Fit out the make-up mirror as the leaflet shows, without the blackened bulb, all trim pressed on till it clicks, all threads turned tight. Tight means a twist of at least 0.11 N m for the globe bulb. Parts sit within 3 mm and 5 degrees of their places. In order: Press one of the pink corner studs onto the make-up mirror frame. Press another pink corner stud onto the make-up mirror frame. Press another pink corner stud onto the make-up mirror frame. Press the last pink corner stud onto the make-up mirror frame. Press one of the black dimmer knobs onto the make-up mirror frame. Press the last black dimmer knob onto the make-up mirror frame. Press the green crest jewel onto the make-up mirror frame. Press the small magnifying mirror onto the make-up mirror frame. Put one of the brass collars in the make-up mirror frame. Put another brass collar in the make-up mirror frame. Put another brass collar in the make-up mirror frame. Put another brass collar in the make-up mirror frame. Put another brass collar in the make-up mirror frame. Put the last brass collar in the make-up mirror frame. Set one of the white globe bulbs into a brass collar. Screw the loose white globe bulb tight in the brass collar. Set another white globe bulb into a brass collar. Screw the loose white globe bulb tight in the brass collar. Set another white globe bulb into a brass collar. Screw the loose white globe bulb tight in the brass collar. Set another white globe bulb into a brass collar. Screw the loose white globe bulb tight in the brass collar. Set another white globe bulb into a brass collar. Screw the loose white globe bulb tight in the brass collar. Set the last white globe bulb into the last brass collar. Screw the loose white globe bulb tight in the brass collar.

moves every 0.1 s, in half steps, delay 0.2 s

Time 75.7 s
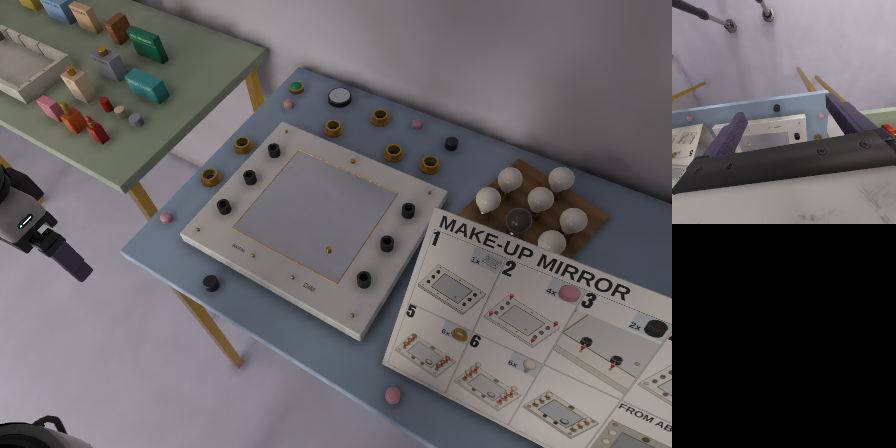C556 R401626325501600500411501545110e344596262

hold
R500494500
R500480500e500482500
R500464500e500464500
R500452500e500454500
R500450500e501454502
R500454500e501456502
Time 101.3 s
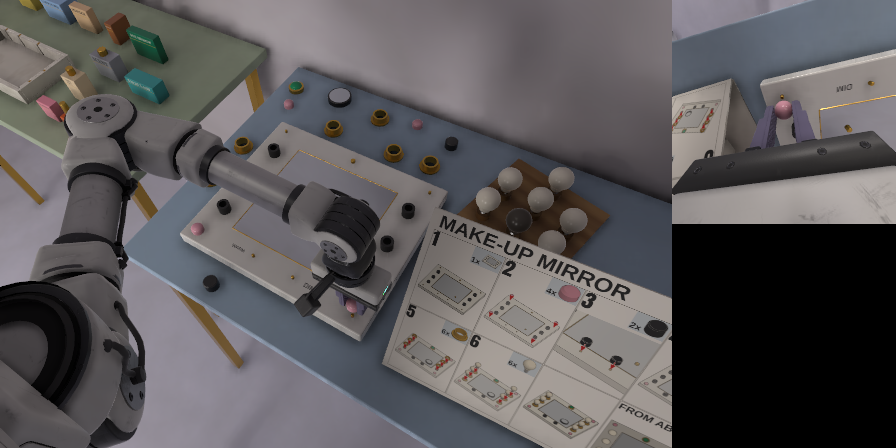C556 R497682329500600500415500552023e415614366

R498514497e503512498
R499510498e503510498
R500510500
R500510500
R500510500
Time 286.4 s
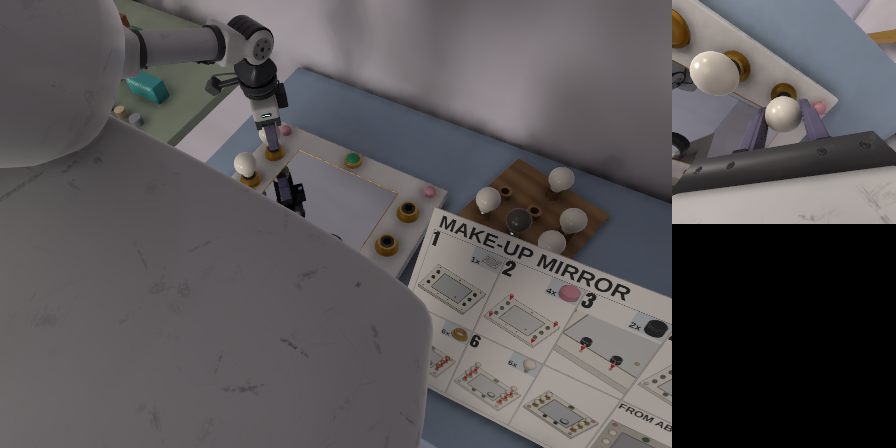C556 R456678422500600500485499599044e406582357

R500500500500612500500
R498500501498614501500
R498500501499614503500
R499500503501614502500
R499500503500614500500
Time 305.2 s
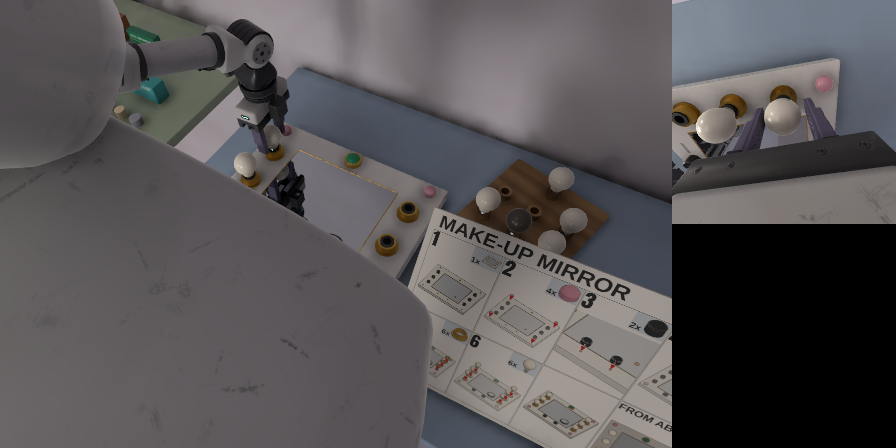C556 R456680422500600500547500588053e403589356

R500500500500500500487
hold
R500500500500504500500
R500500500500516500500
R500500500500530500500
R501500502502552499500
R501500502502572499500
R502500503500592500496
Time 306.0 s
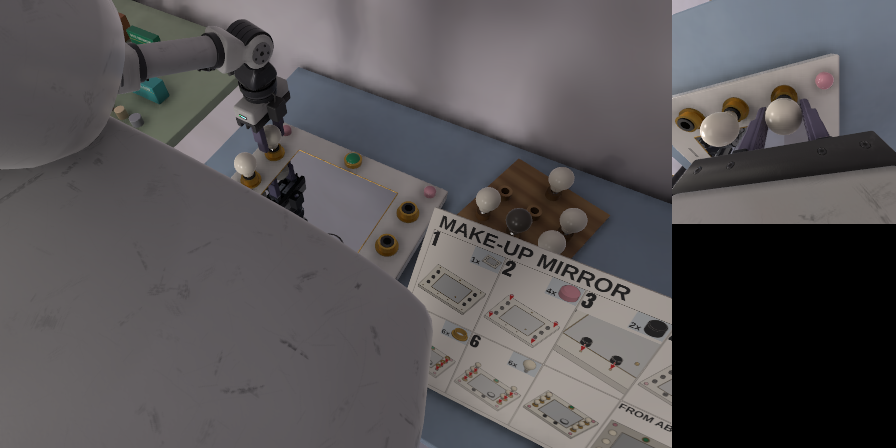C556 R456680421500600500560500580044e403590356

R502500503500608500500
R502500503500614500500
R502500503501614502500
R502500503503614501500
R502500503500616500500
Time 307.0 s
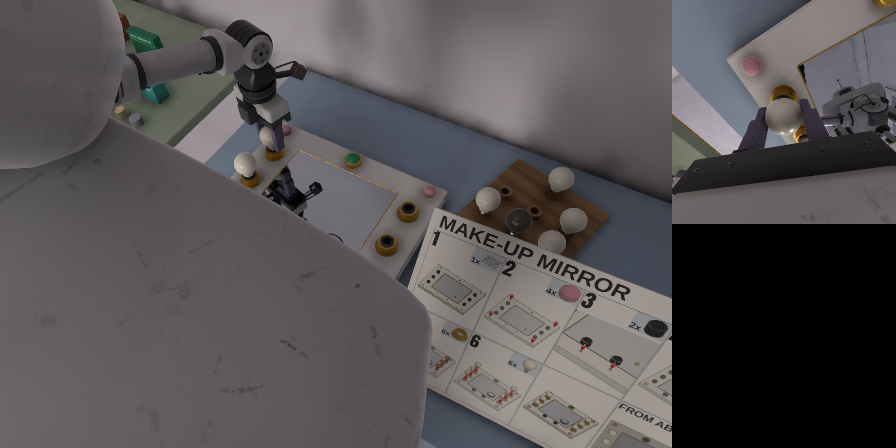C556 R456680421500600499561499421044e401595355

R504500502500614500500
R503500501500614500500
R503500501500616500500
R503500501500616500500
R503500501500614500500
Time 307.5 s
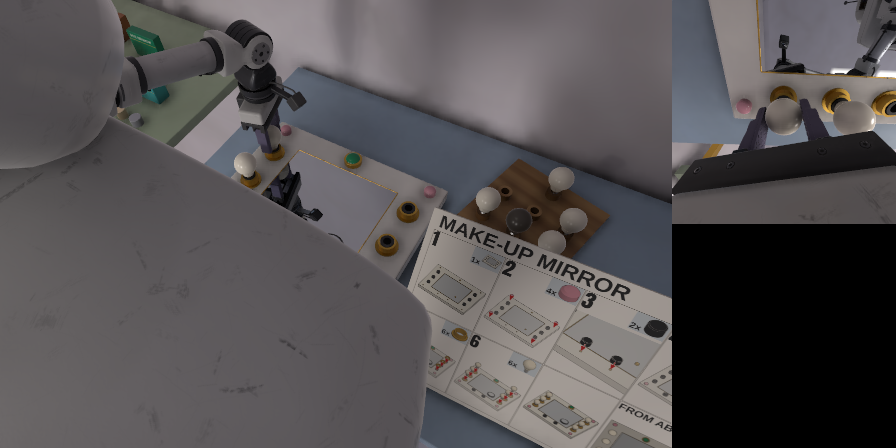C556 R456680422500600499453500412044e400598355

R503500501500608500500
R503500501500596500500
R503500501500560500500
R501500502500524500500
hold
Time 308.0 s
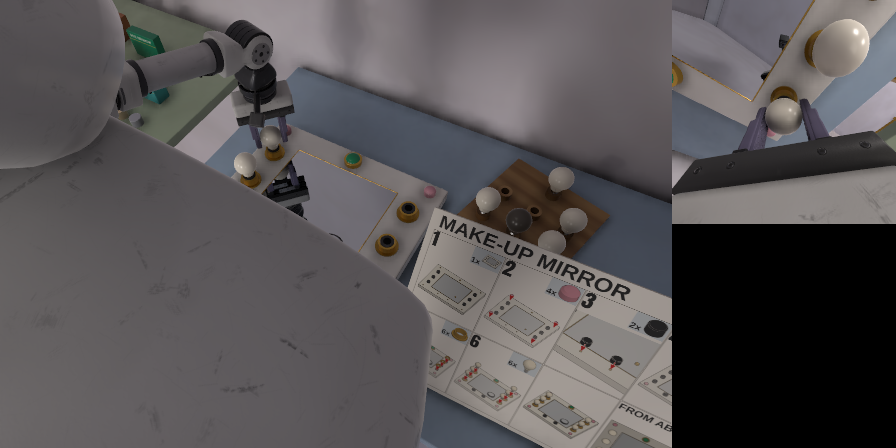C556 R456680422500600500401500485044e400599355

hold
R503500501500502500518
hold
hold
hold
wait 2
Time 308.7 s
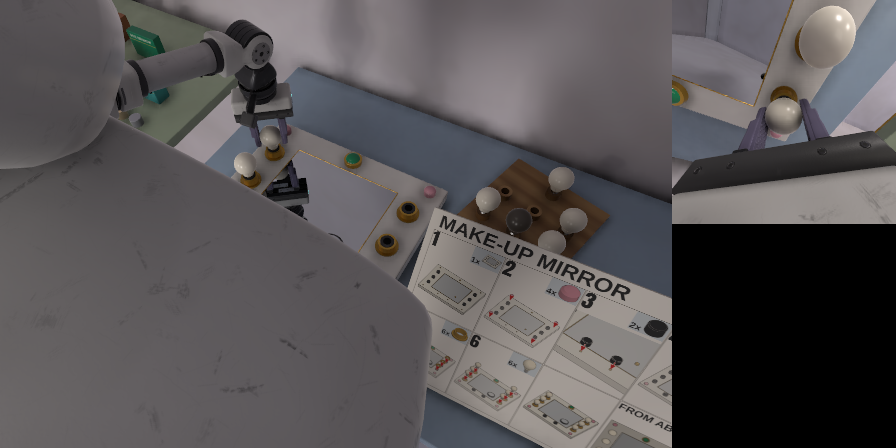C556 R456680422500600500401500489046e400599355

R499498498
R499488498
R500474500500498500500
R503452501500486500500
R511436498500472500500
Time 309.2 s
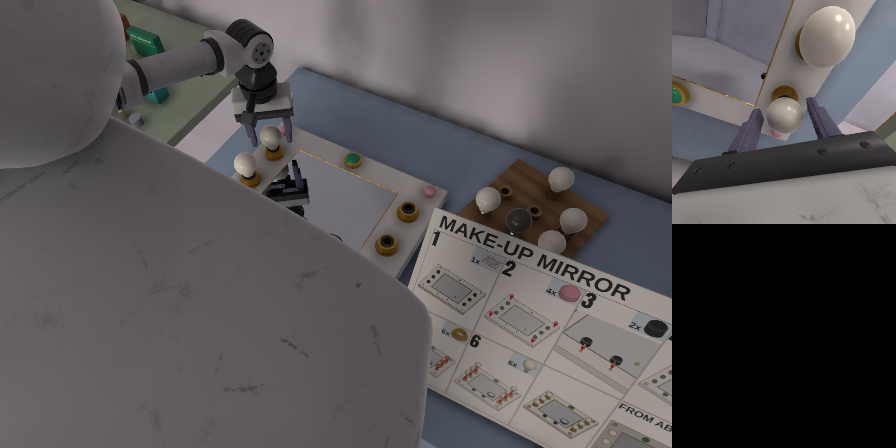C556 R456679422500600500401500489061e400598355

R539440490500466500500
R573456485500466500500
R598476479500466500500
R607488478500466500500
R608496477500466500500
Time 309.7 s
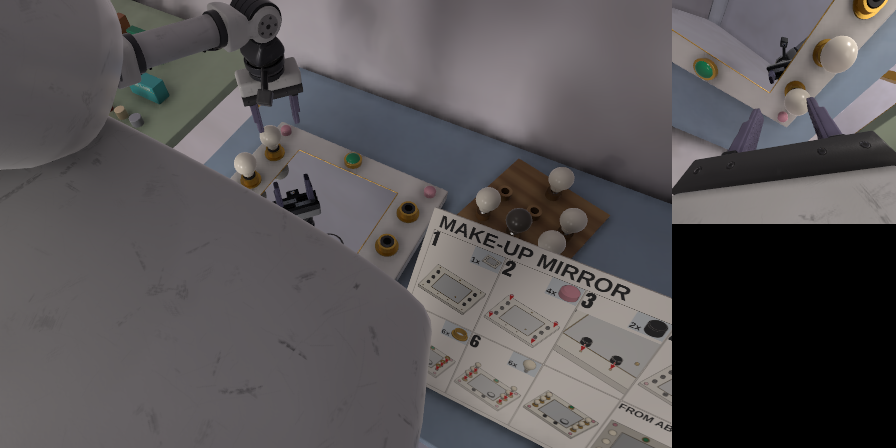C556 R467665420500600500407500464061e405590359

R608500477499466498500
R608502477499466498500
R608502477500466500500
R608502477502466499500
R608502477502466499500
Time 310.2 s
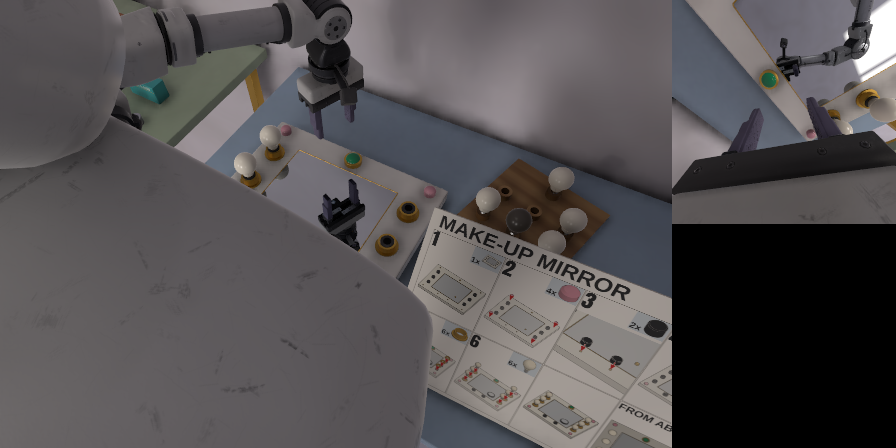C556 R495665414500600499422499437061e422588371

R608504477499466498500
R608504477499466498500
R608506477499466498500
R610506476502466499500
R609506474502466499500
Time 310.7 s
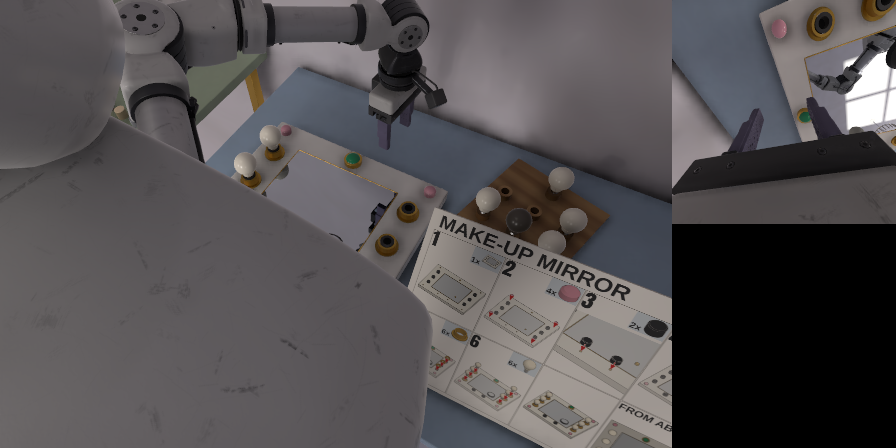C556 R521665409500600499443499418061e439588378

R607506475500466500500
R607508478499466498500
R608508477501466497500
R608510477502466499500
R608510477500466500500
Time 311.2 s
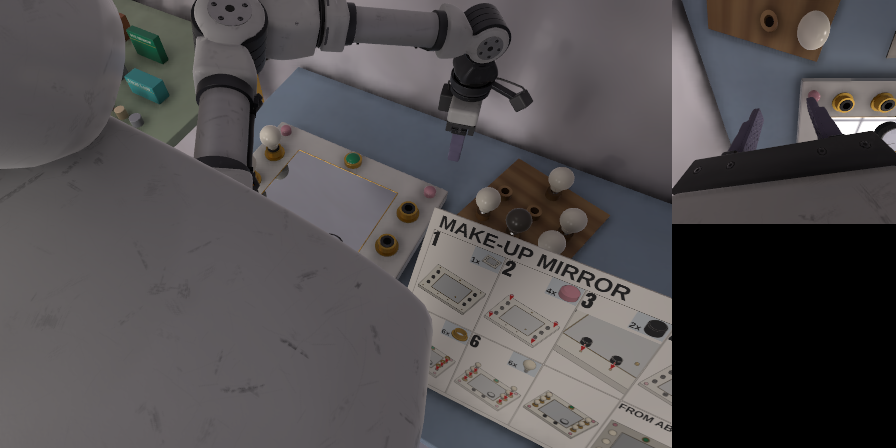C556 R550667403500600499471499404061e464590383

R608510477500466500500
R607510478501466497500
R601512477501466497500
R592512481502468499500
R573510485502472499500
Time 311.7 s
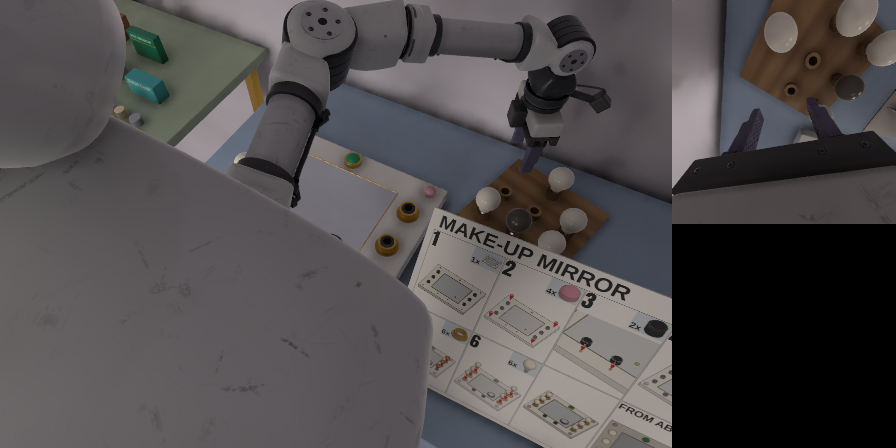C556 R581670396500600499506499400061e497595379

R555510489500476500500
R535508495499482498500
R520506497
R509502499502498499500
hold
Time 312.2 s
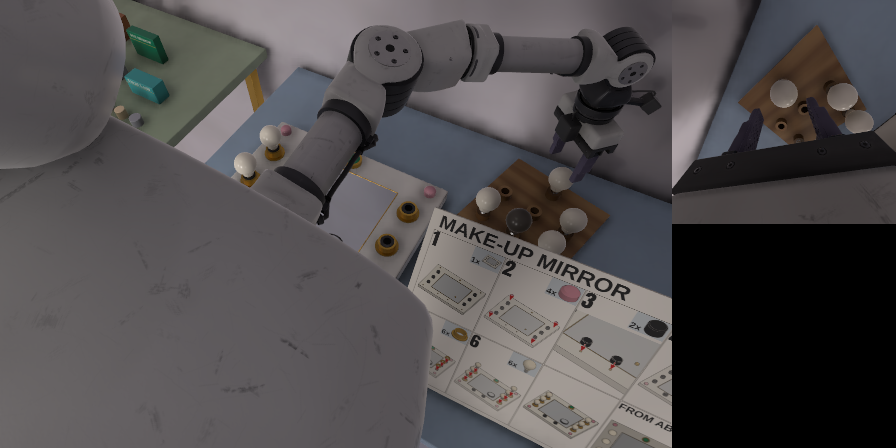C556 R597673393500600499527499404061e510599373

hold
hold
hold
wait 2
R498512501
R498524501
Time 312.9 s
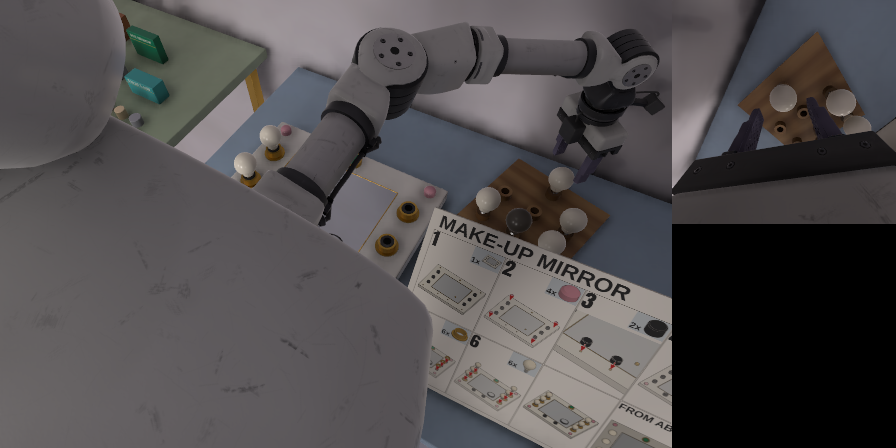C556 R597673393500600500527500404061e511599373

R500540500
R501548502
R500546500
R500538500
R500524500
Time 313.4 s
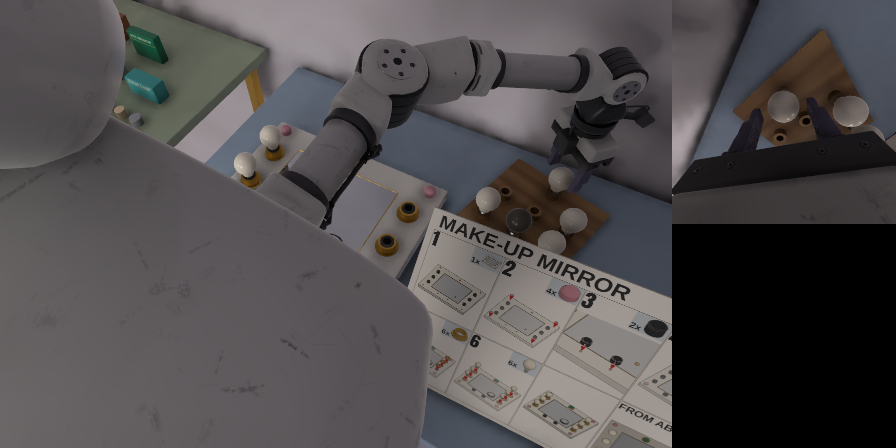C556 R597682393500600500527500404061e511603373

R500516500
hold
R500502500
hold
hold
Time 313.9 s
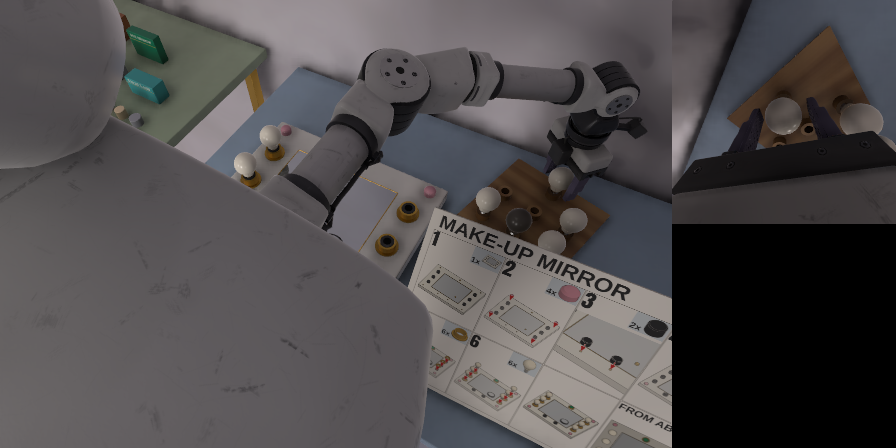C556 R597687393500600500527500404061e512607372

R500500500500498500479
hold
R500500500500500500500
hold
hold
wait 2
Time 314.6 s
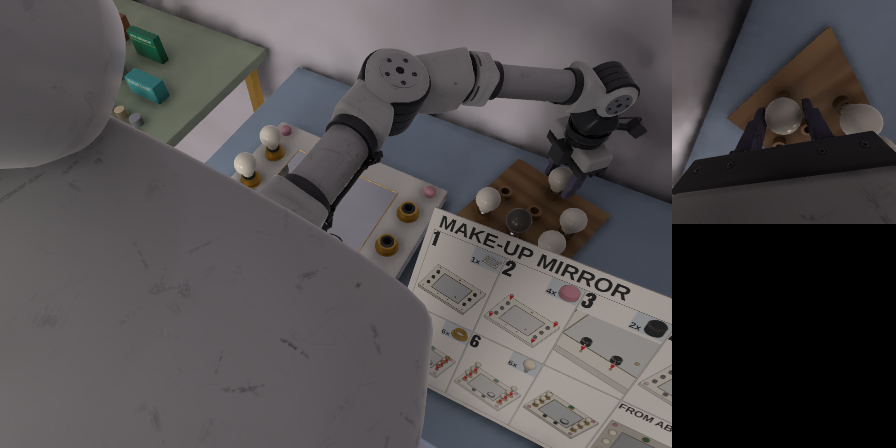C556 R597687393500600500528500404044e512607372

hold
R500492500500500500496
R500480500
R500462500500490500500
R499442498500470500500
R497424488500456500500
R494410471500452500500
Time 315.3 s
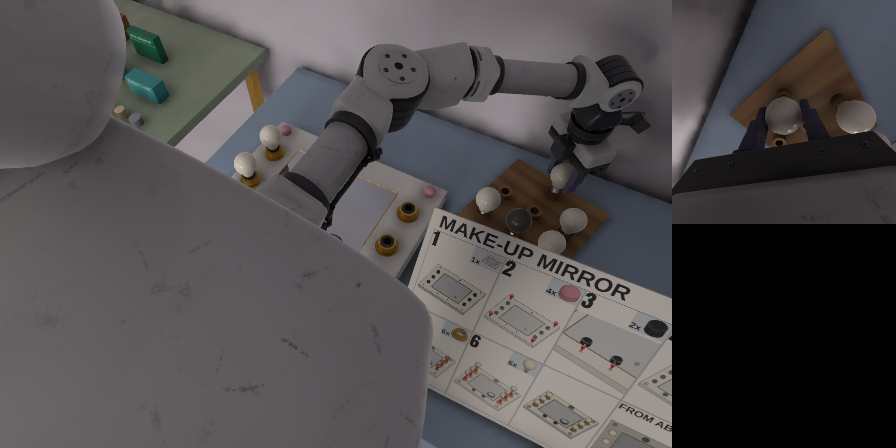C556 R597681393500600500533500406043e511602373

R490412450500452500500
R484420430498452501500
R480434416498452501500
R475448407498452501500
R469460401498452501500
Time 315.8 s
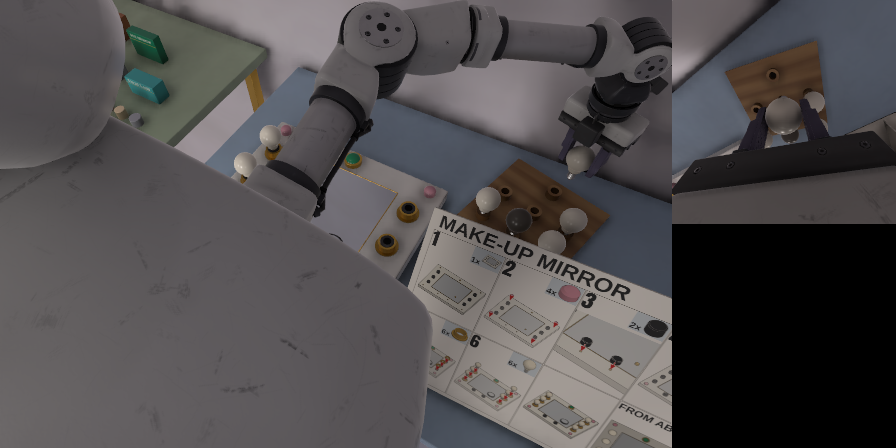C556 R595659381500600500570500429043e505586373

R464466397497452499500e471466502
R457468402498452501500e469484507
R449468407498452501500e468500513
R436476417498452501500e462512519
R421486429498452501500e450512522
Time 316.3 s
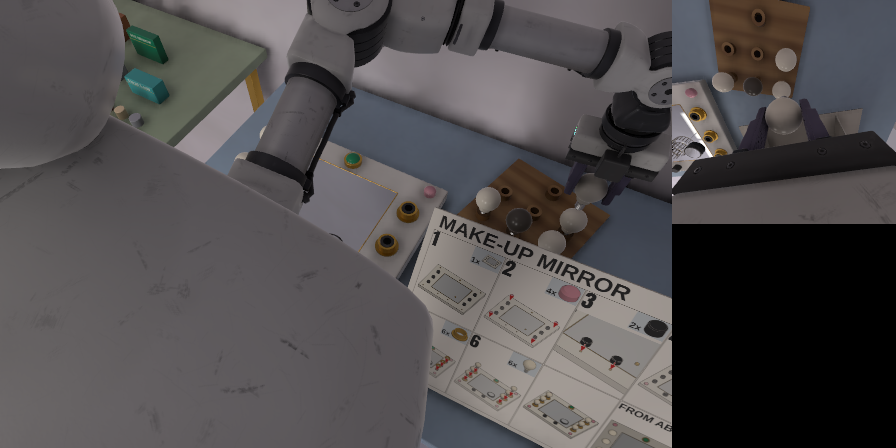C556 R587650358500600500592500462043e499578373

R409500456498452501500e434498520
R400516487500452500500
R400530518498452501500
R405538540498452501500
R414542558498452501500
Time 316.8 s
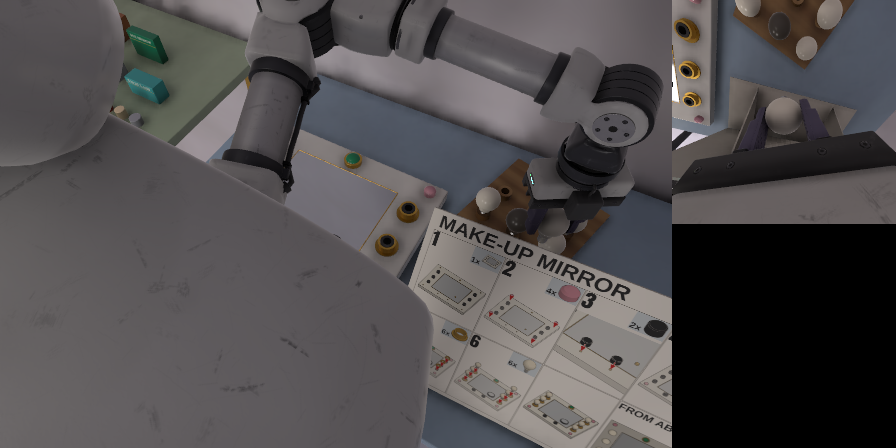C556 R566647343501600501600499505043e483577378

R422542568500452500500
R428542573500452500500
R433542577500452500500
R437542577500452500500e427520496
R443540575500452500500
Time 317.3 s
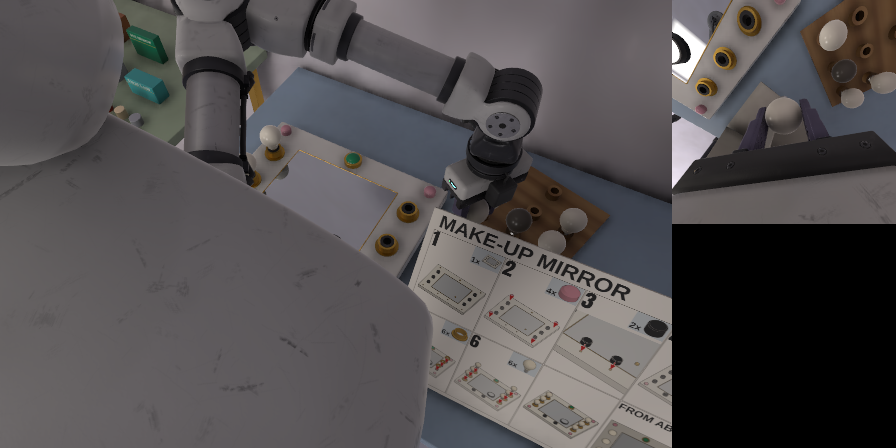C556 R543658358500600500588499547043e459578380

R454534566500456500500
R465526553500460500500
R476518534501470502500
R485510521501484502500
R493504511500492500500
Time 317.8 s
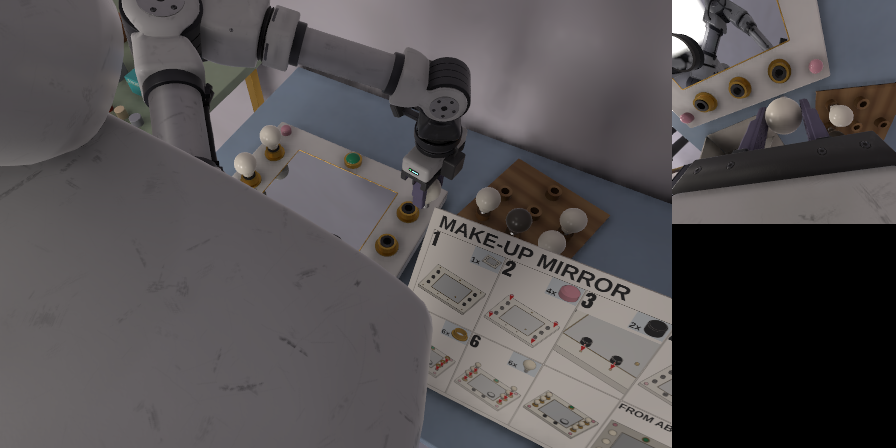C556 R529668376500600500559500581043e443582378

R497502507
hold
R500500500
hold
hold
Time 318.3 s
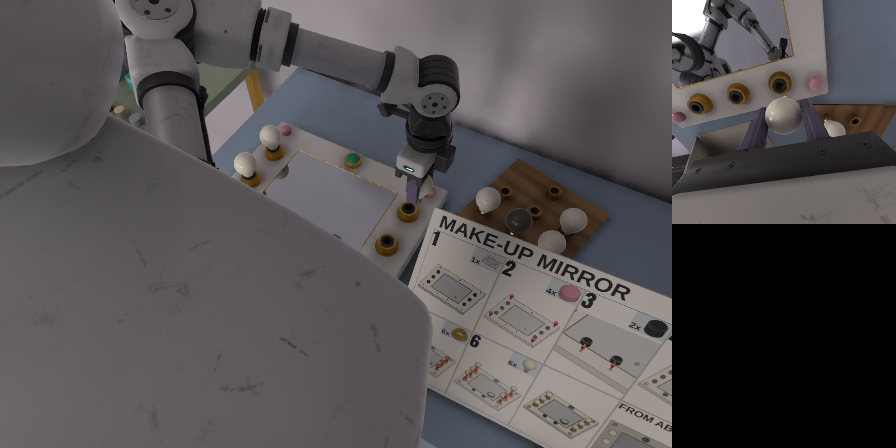C556 R528669379500600500555500584043e442583378

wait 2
R496504500
R492508503
R488512503
R486514504
R489516505
R493514504
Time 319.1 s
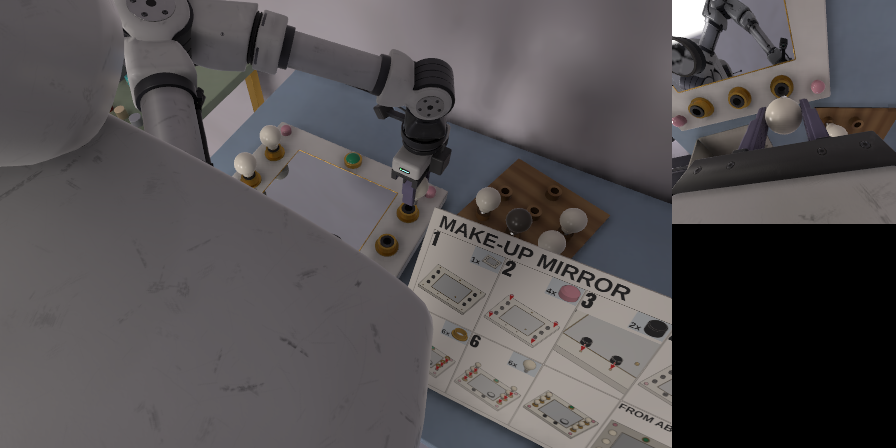C556 R526671379500600500555500584043e441583378

R497512502
R498510501
hold
hold
hold
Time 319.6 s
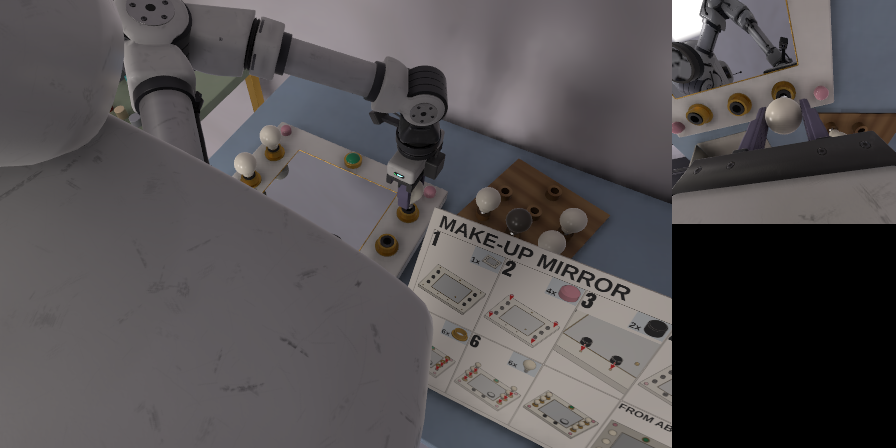C556 R524674380500600500555500584043e439585378

R500502500
R500506500
R500508500
R500508500
R499508498
R499510498
